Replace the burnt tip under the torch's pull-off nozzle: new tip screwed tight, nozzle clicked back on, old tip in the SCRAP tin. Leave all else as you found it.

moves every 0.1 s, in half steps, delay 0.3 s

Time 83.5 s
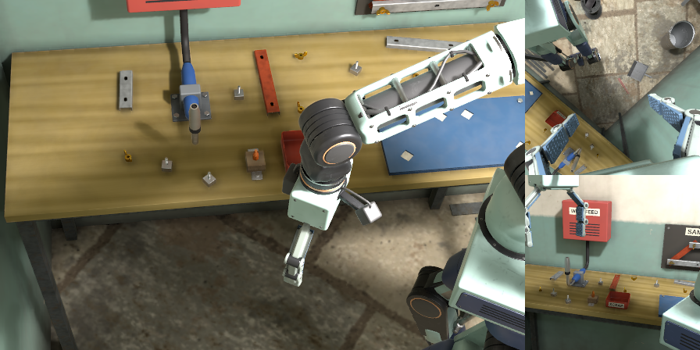C556 R536794414499600500461500408138e617704440

hold
R499500504500502500500
R497502510501504498500
R489508528499514497500
R478514554500526500500
R470520579500536500500
R462524595500544500500
R459528606500548500500
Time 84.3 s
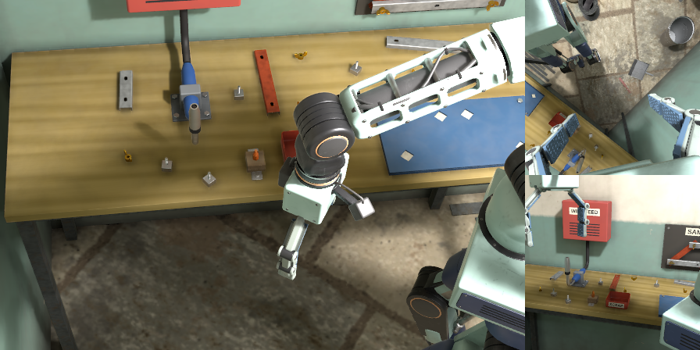C556 R534795418500600500454500411138e616705440

R458528608502550501500
R458528608502550501500
R458528608502550501500
R458528608502550501500
R459528606501548503500
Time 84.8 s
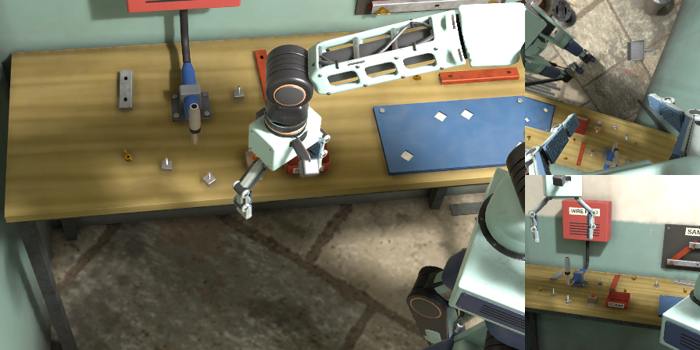C556 R523802445501600500421500439138e607707443

R459528606501548503500
R458528608502550501500
R459528606502550501500
R458528608502550501500
R459528606501550503500
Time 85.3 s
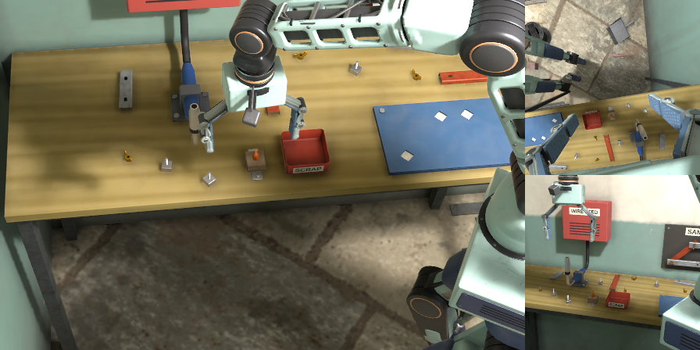C556 R511810475501600499402500483138e592713448

R456528608501550503500
R459528606502548501500
R461528601502546501500
R465524587501540503500
R472518567501532503500
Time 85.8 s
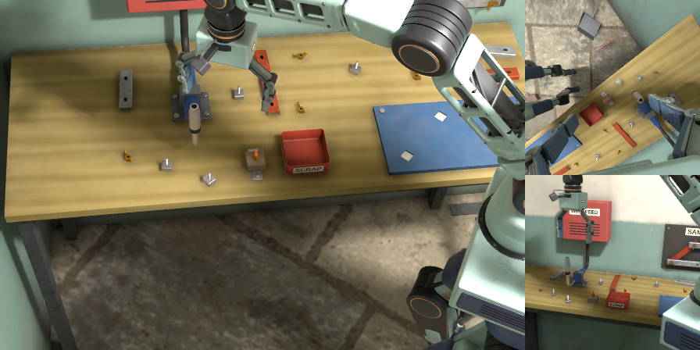C556 R500817505501600499405501531138e573727460

R481510544501522503500
R490506524502510501500
R497502510502504501500
hold
hold
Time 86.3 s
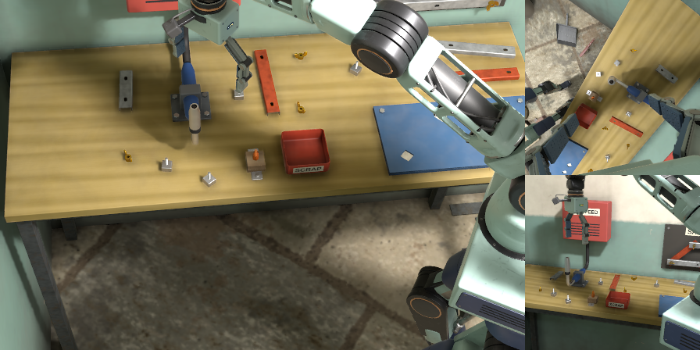C556 R492823524500600499419501558138e562744473

hold
R495502496500500500460
R490504491500500500460
R478514476500500500460
R468526464500500500460
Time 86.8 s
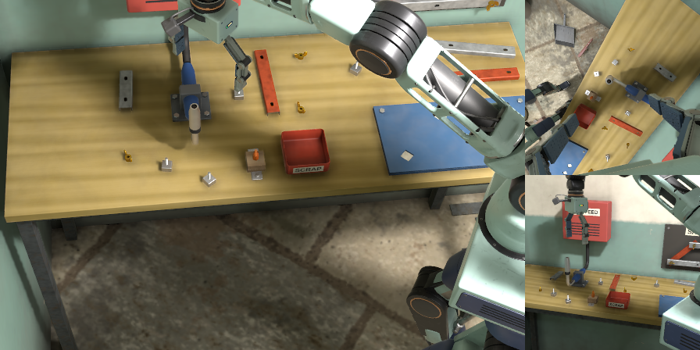C556 R492823524500600500419500559138e562745473

R468548464500500500460
R475568473500500500460
R490578486500500500460
R497578495499498502471
R500564500
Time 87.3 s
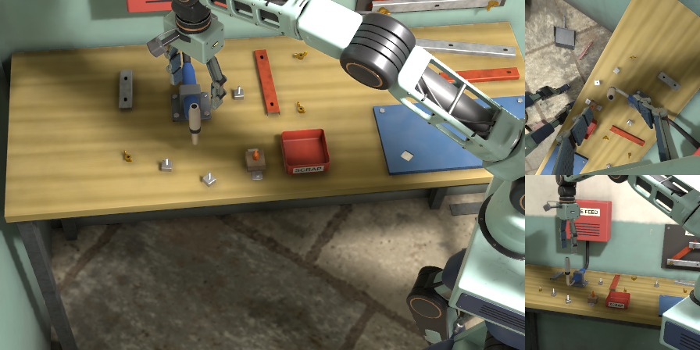C556 R485831517500600500419500559080e559749471

R500544500
R500526500
R500514500
hold
hold
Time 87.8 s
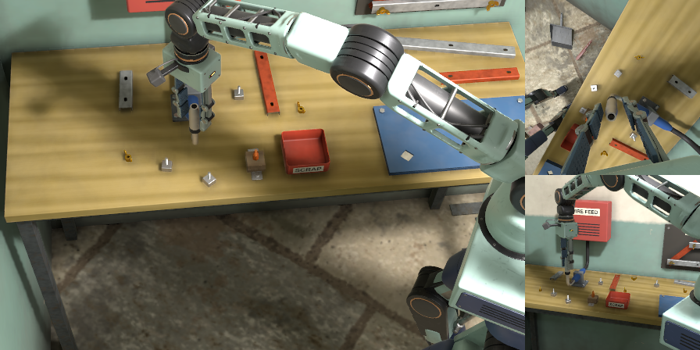C556 R484848516500600499419500559044e555754471

R500500500500500500460
R500500500500500500460
R500500500500500500460
R500500500500500500467
hold
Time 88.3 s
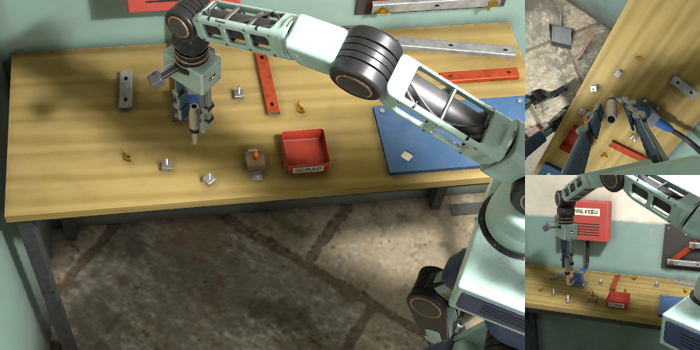C556 R484849516500600500419500559038e555755471

hold
hold
hold
hold
hold
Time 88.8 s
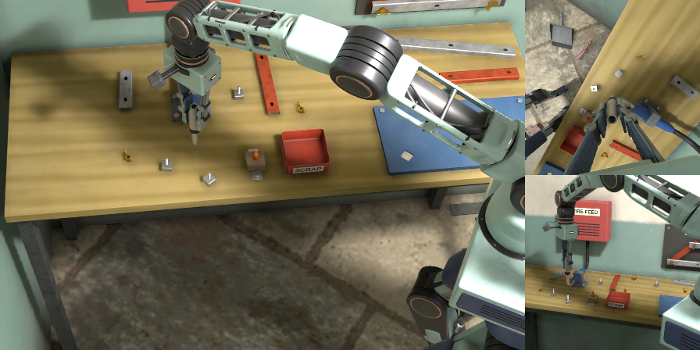C556 R484849516500600499419500559021e555755471

R497494501
R497488501
R497480501
R497466501
R497442501502500501500
R497414501
R499394504
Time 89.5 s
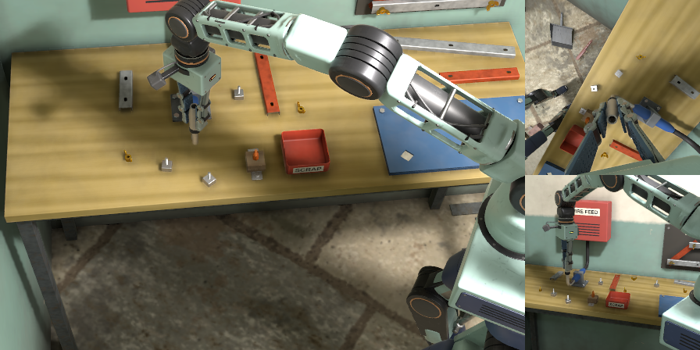C556 R484849516500600499419501559021e555755471

R506420506
R526444523
R550458542
R567482558
R575500567
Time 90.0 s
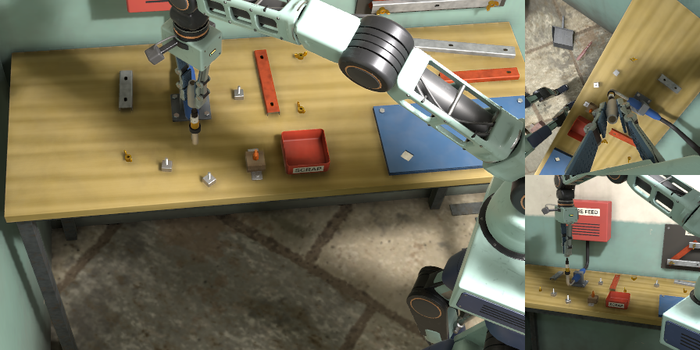C556 R484830517500600500419499559021e558749470

R576514569
R572524564
R554552547
R536580531
R517598514e482530511
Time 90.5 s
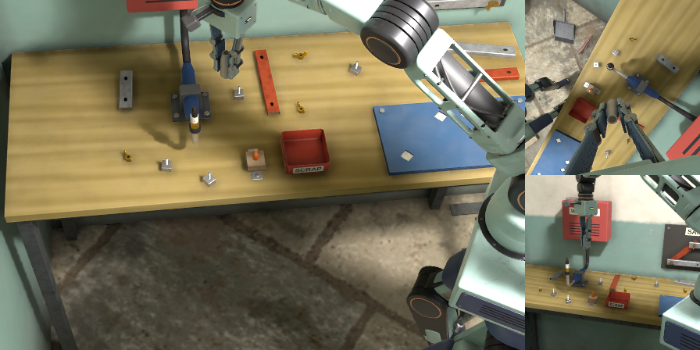C556 R502826532500600500419500559021e567740476

R505602504e475538506
R500606500
R500606500
R500602500
R501592498
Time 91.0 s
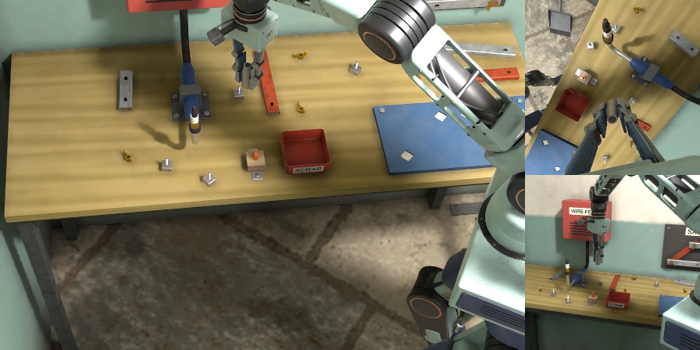C556 R510848540500600500419500559021e565745481

R501572498
R500550500
R500532500
R500520500
R500512500
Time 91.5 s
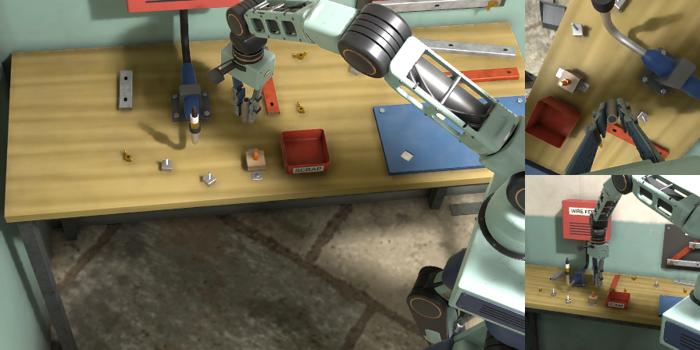C556 R510874540500600500419500559021e559758485

R500508500
hold
hold
R500508500500500500523
hold
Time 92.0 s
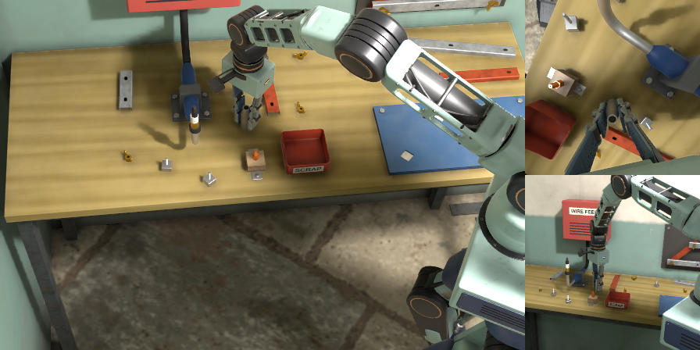C556 R510879540500600500419500559021e559761486

hold
hold
hold
hold
hold
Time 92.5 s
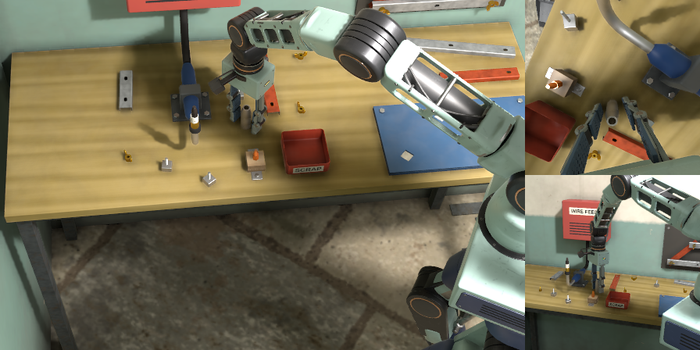C556 R510880540500600500419500559044e558761486

hold
R500492500
R500480500
R500456500
R500430500500502500500
R500408500500504500500
R500398500500508500500
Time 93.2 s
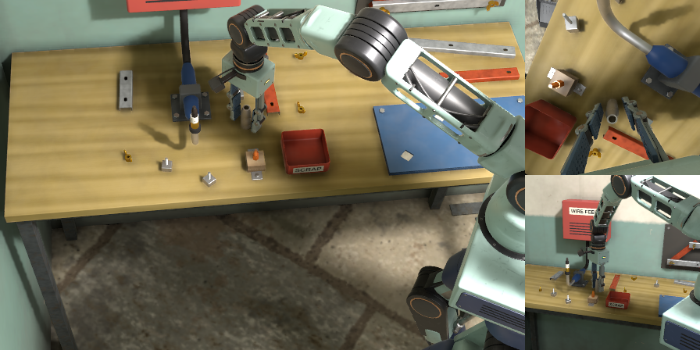C556 R510878540500600500419500559044e559760485

R498394499499510497500
R496396499499512497500
R491398495500512500500
R483400486500512500484
R464416467500512500500
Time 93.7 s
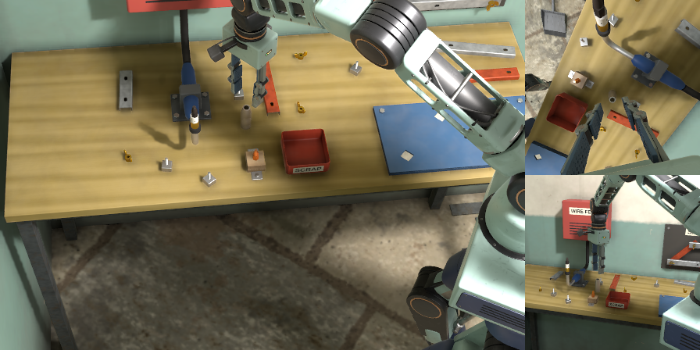C556 R510853540500600500422500563044e564747481

R447438451498512499500
R431468440499512497500
R425492433501512498500
R426508431500510500500
R432514438500510500500
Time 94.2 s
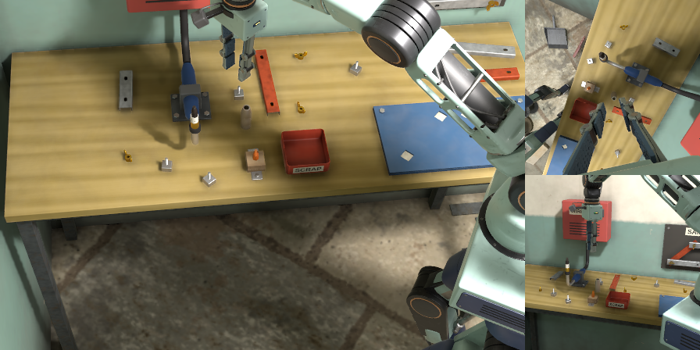C556 R503829533499600500430499572028e566740475

R456534460
R476554477499502502500
R492556493
R499546497
R500530500
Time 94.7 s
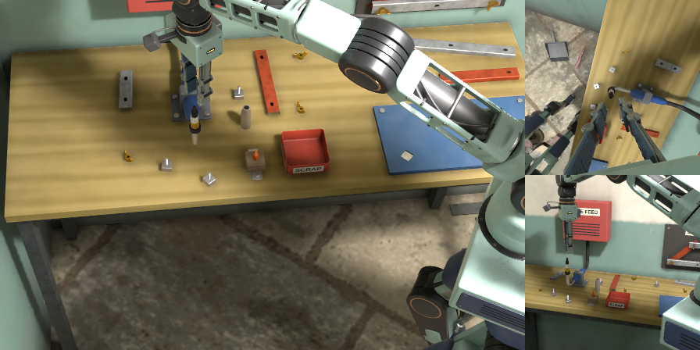C556 R485831517501600500437500578028e557750469

R500516500
R500508500
hold
R500500500
hold
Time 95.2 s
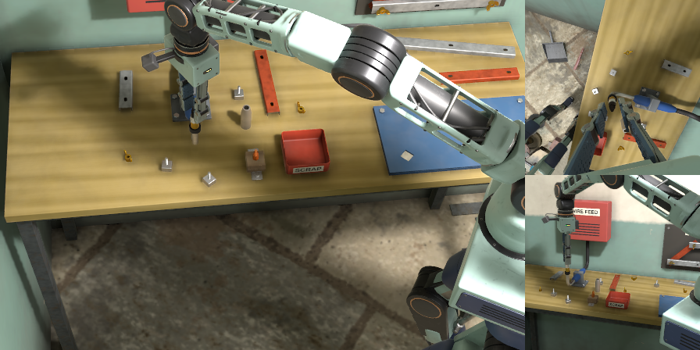C556 R484842516500600500437500578028e556753469

R500500500500500500472
hold
hold
hold
hold
hold
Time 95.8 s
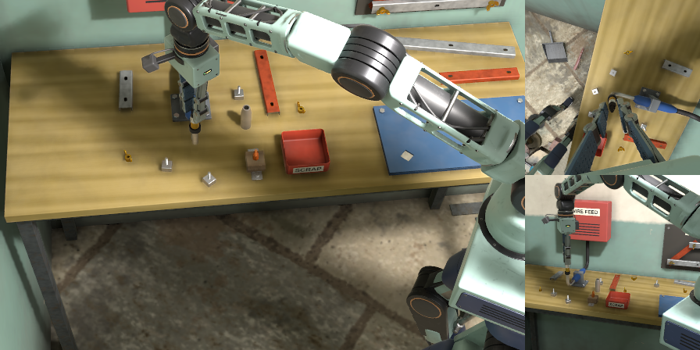C556 R484842516500600500437500578017e555753469

hold
hold
R499500502500496500500
R499500502500478500500
R499500502500452500500
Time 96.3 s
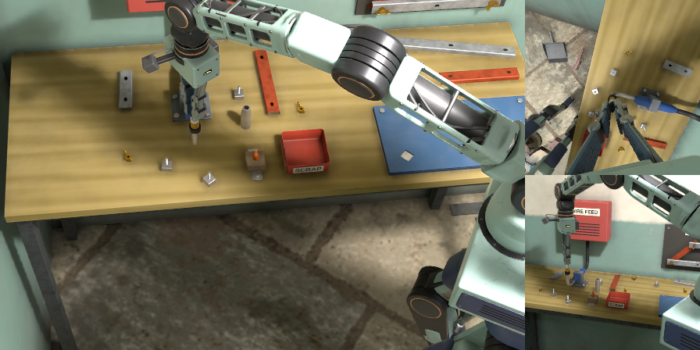C556 R484842516500600500437500578011e555753469

R499500502500424500500
R499500502500402500500
R499500502498394499500
R499500502498392499500
R499500502500390500500
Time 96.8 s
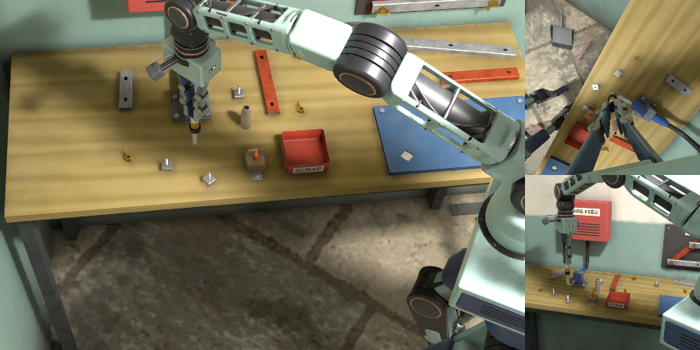C556 R484842516500600500415500552010e556752470

R499500502498390499500
R499500502498392499500
R499500502497392501500
R499500502497390501500
R500500500500392500500
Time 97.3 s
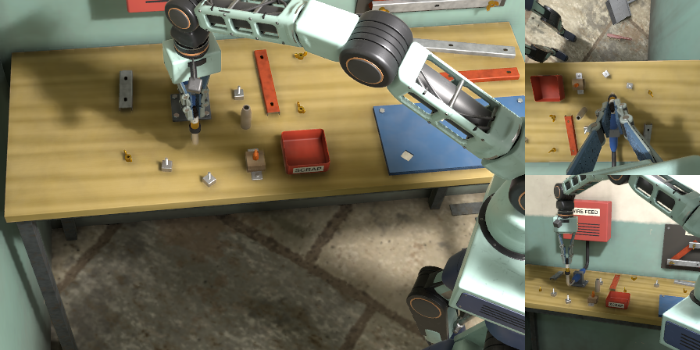C556 R484842516500600500411500454010e559751475

R500500500498390499500
R500500500498392499500
R500500500498392499500
R500500500498390499500
R500500500498392499500
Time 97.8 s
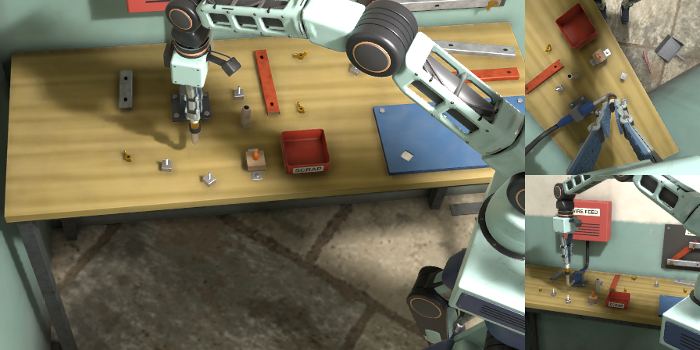C556 R484842516500600500494500400010e561750480

R500500500498394499500
R500500500498392499500
R500500500498392499500
R500500500498392499500
R500500500498396499500
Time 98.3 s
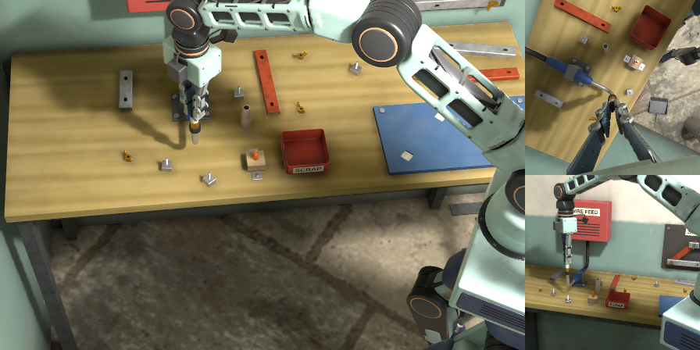C556 R484842516500600501582501443010e564750485

R500500500498414499500
R500500500498438499500
R500500500498468499500
hold
hold
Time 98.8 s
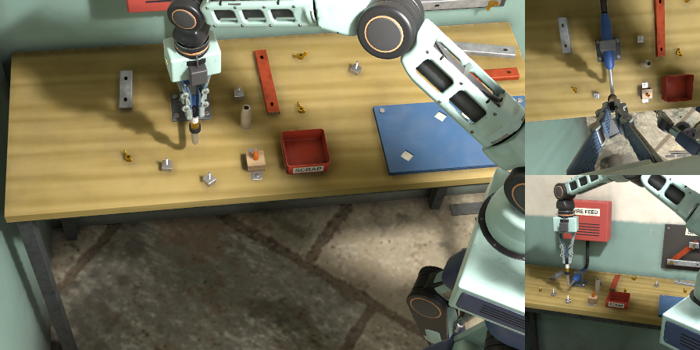C556 R484842516499600500594500535010e566752489

R500500500498522499515
R500500500501550498500
R501500498501576498500
R499500497500596500500
R500500500500606500500
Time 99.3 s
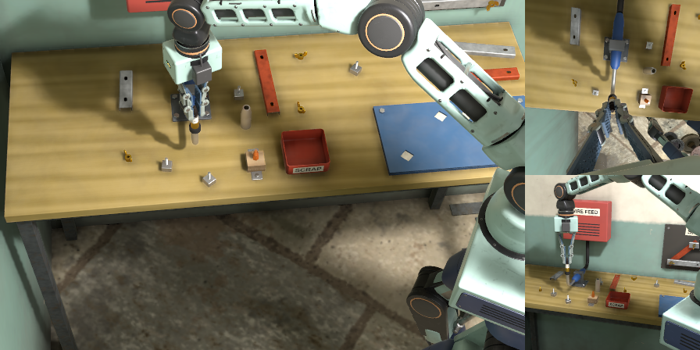C556 R484842516499600500591501542012e566752490

R500500500500608500500
R500500500501608498500
R501500498501610498500
R500502500500608500500
R502500501500606500500
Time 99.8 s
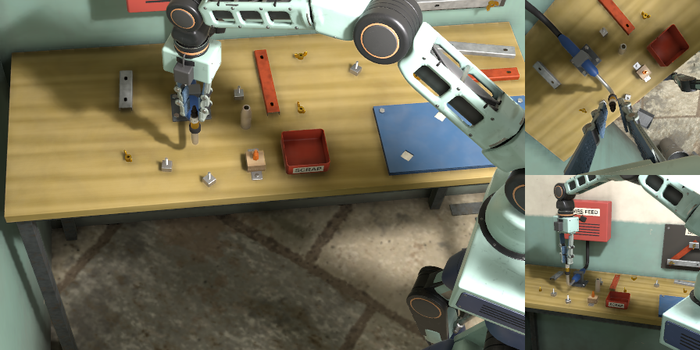C556 R484842516499600500590501457026e564751486

R502500501500608500500
R500500500501608498500
R500500500501608498500
R500500500500606500500
R500500500500608500500
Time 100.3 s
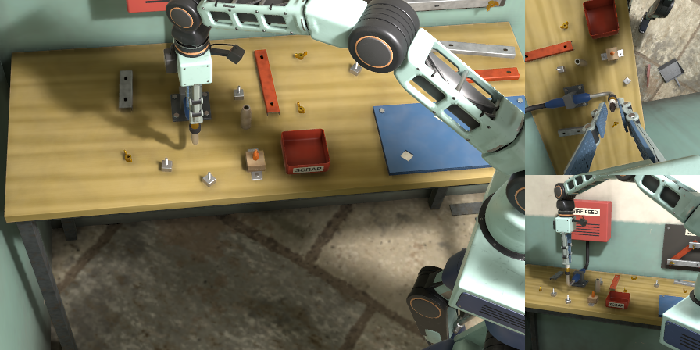C556 R484842516500600500510500400026e562750481

R500500500501608498500
R498500499501608498500
R500500500502608501500
R500500500502608501500
R500498500500608500500
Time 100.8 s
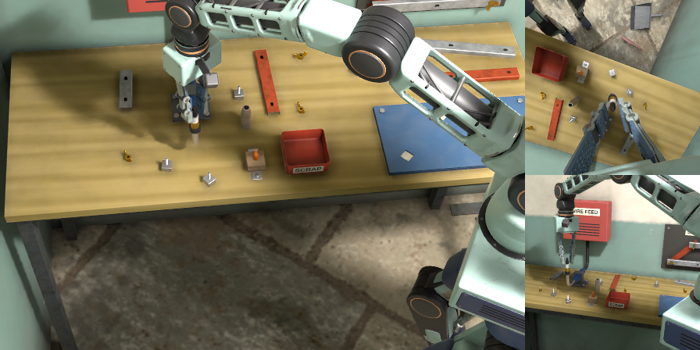C556 R484842516500600499420500440026e559751476

R500500500501606498500
R499500502501608498500
R500500500502608501500e488506479
R500500500502608501500
R501500498500608500500
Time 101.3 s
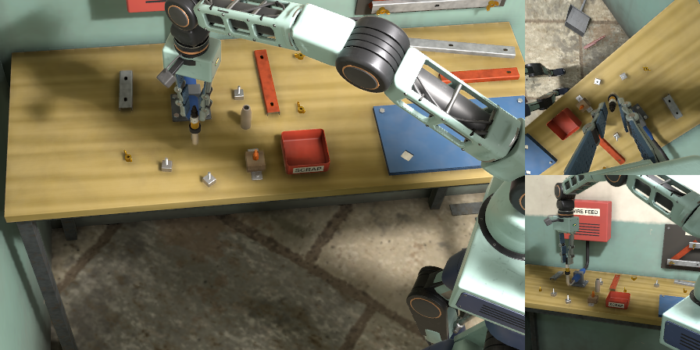C556 R484842516500600500407500538026e557752472

R500500500500604500500
R499500502501584498500
R500500500500556500474
R500500500500510500500
R502500501500464500500
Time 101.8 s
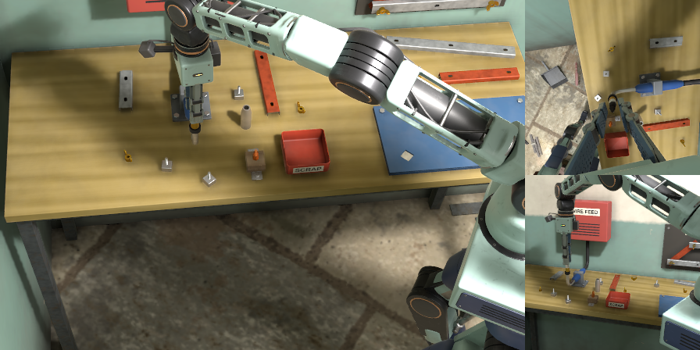C556 R484842516500600500484500599026e554754467

R500500500500426500500
R500500500500404500500
R500500500500394500500
R500500500500392500500
R499500502499392502500
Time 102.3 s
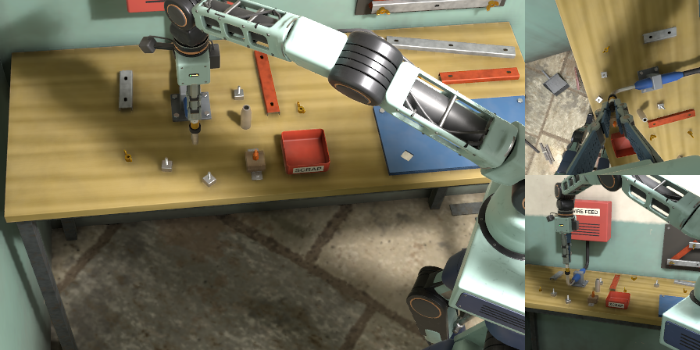C556 R484842516500600500478500598012e555754467

R499502502497392501500
R499502502498392499500
R499502502499394502500
R499502502499392502500
R499500502498392499500
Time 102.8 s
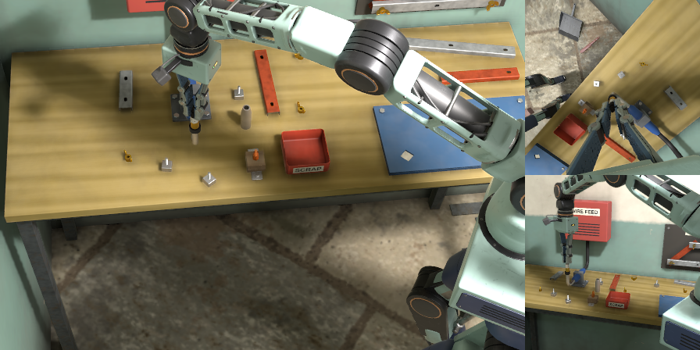C556 R484842515500600500405500532011e557752472

R499500502498394499500
R499500502497394501500
R499500502497392501500
R497500501497392501500
R497498501497392501500
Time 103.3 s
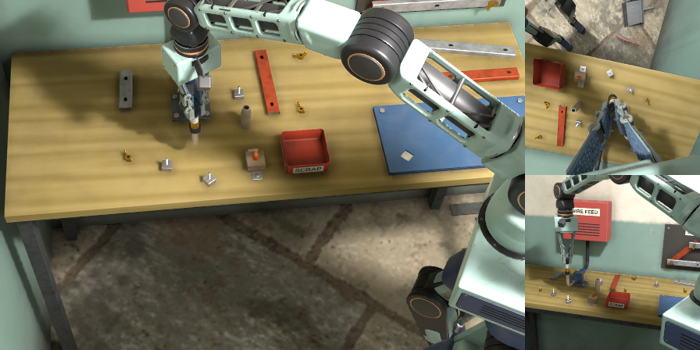C556 R484842515500600500423500436011e559751476

R497498501497392501500
R498498499497394501500e504500512
R498498499497392501500
R498498499497394501500
R498496499497392501500
